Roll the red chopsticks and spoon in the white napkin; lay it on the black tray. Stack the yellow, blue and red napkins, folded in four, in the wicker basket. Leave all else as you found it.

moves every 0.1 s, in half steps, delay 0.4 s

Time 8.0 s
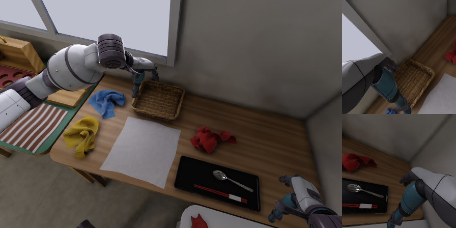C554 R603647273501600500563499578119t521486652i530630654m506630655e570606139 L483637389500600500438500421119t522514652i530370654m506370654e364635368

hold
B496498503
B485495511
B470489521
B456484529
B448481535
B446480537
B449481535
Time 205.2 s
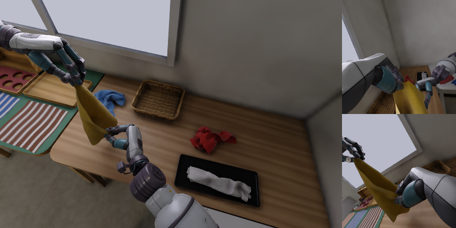C554 R456643329415538537536490593000t520547654i530562655m505560654e562639196 L435593349550583475414545477000t522452654i531434656m506437655e289591310

R542470484503496477500e533418485 L504510483504486502500
R543470483501496476500e529422482 L506512482504486502500
R543468483501498476500e525426480 L507510481504486502500
R542466484501498476500e521430480 L506512480504486502500
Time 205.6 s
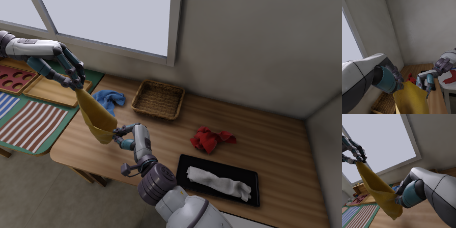C554 R465638326421550537534484593000t520548654i530562655m505560654e569627193 L435594347551584482416544470000t522452654i531434656m506437655e286589307

R543464485503498475500e516432481 L506512480504484502500
R540466485503496475500 L509512480504484502500
R540468485501496476500 L511514479504486502500
R540466485501498476500 L511514479504486502500
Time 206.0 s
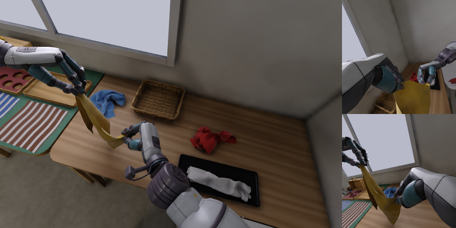C554 R474632322430561537529476593000t520548654i530562655m505560654e575611189 L436597343551586489418544463000t522452654i531434656m506437655e283588305

R537468487501498476500 L511514479504486502500
R534466486503498477500 L511512479504486502500
R532468487501498478500 L512512481504486502500
R530468488501498478500 L512512481503486501500
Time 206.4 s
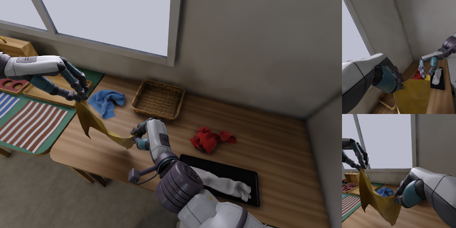C554 R483625319442572537522470593000t520548654i530562655m505560654e579598184 L438600339550587496422543455000t522452654i531434656m506437655e282587304

R529468489501498478500 L514514480502488503500
R527468490502498480500 L514514480502488503500
R525470492502498480500 L515514482504488502500
R525472492502498480500e503468486 L515514482503488501500e518504515
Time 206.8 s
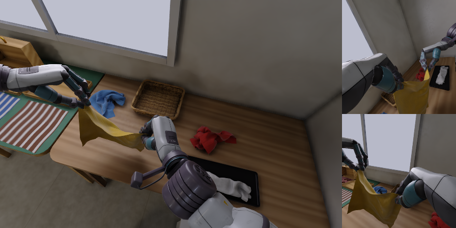C554 R491618316454580538516466593000t520548654i530562655m505560654e580589180 L441603335549587504426543449000t522452654i531434656m506437655e283587305

R523472491502498480500 L515514482503488501500
R521472492501498483500 L513512483504490502500
R513484494501500490500 L507508489
R504494500 L502502496501498502500
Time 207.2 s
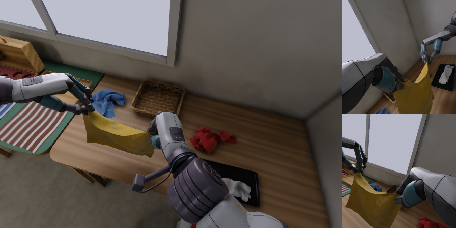C554 R497612314466586538509462592000t520548654i530562655m505560654e581583176 L444606331547588509430543443000t522452654i531434656m506437655e286589307

hold
L500500500
R500500500
hold
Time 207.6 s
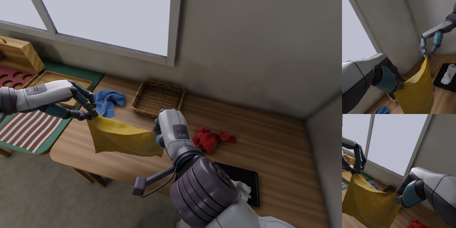C554 R501608313474588539505461592000t520548654i530562655m505560654e581578174 L446608328545588513433543440000t522452654i531434656m506437655e289591311

hold
hold
hold
hold
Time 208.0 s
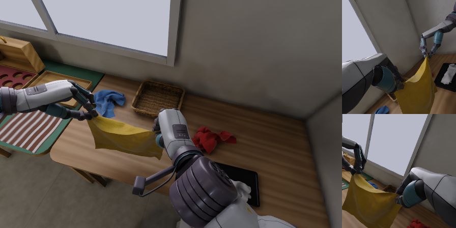C554 R500608313474588539505461592000t520548654i530562655m505560654e581578174 L446608328545588513433543440000t522452654i531434656m506437655e290591311

hold
hold
hold
hold
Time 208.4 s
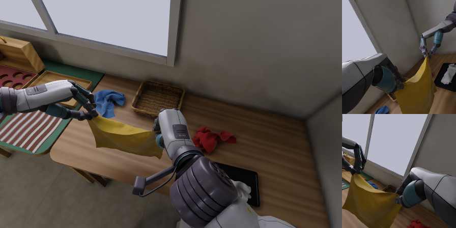C554 R500608313474588539505461592000t520548654i530562655m505560654e581578174 L446608328545588513433543440000t522452654i531434656m506437655e290591311

hold
hold
hold
hold
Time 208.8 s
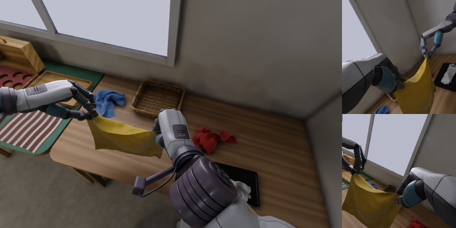C554 R500608313474588539505461592000t520548654i530562655m505560654e581578174 L446608328545588513433543440000t522452654i531434656m506437655e290591311

hold
R504500488494496501500 L500500488492502502500
R507500477488494503500 L499500479484504505500
R509498469485492502500 L499500472483506506500
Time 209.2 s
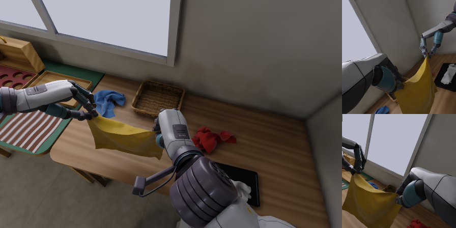C554 R500608313474588539505461592000t520548654i530562655m505560654e581578174 L446608328545588513433543440000t522452654i531434656m506437655e289591311

R509500469483490503500 L499500472481508507500
R509502469482490504500 L499502472479508508500
R509504469480490503500 L499504472477508509500
R506504468479490504500 L500506469476508510500
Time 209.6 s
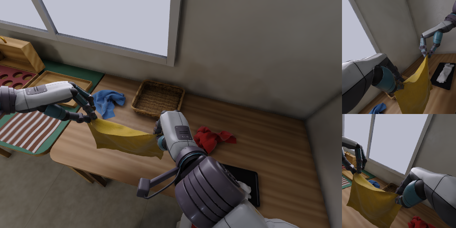C554 R501608310472590534503466594000t520548654i530562655m505560654e581577172 L445608325543590506431537438000t522452654i531434656m506437655e290590311

R506506468479490504500 L497506469476508510500
R504508469477488505500 L497508472476510510500
R500508469477488505500e501490502 L497510472476510510500
R497508472480490505500e499488503 L495512473476508510500
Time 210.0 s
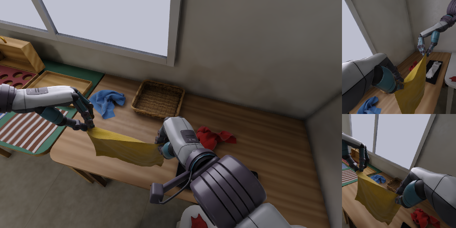C554 R503609302468593520496478598000t520548654i530562655m505560654e581574168 L445609319538592490426524437000t522452654i531434656m506437655e291589313

R496508474483490503500e499492506 L494514475477508509500
R496514474489494502500e500504496 L494514475
R494520475e498506489 L493520476495502503500
R494522475497500499500e499508484 L493522476
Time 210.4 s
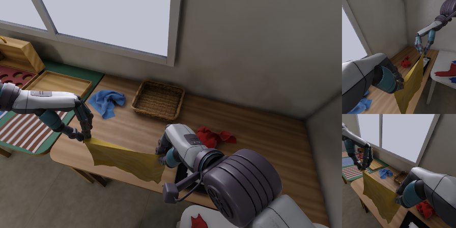C554 R503610295464593502489493599000t520548654i530563655m505561655e580573167 L444610311530591472421508440000t522452654i531434656m506437655e294589315

R495520477 L494522478
R496526482 L494524483
R495524484 L496522486
R499514491 L498514492
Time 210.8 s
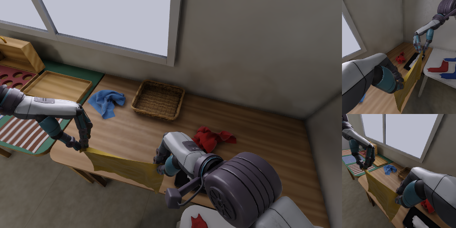C554 R502614289463593495486499599000t520548654i530563655m505561655e580573166 L443614306526589463419500442000t522452654i531434656m506437655e294590315

R501504497 L498506497
hold
hold
R501514506 L501514506
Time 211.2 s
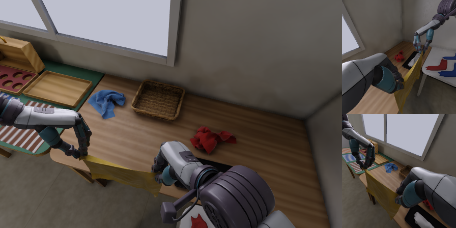C554 R501618285463593495486500599000t520548654i530563655m505561655e580575163 L442619302526589463419500442000t522452654i531434656m506437655e293591313

R504530510 L502528511
R504538514 L504538514
R505538516501500502500 L503536517
R505538516 L503536517
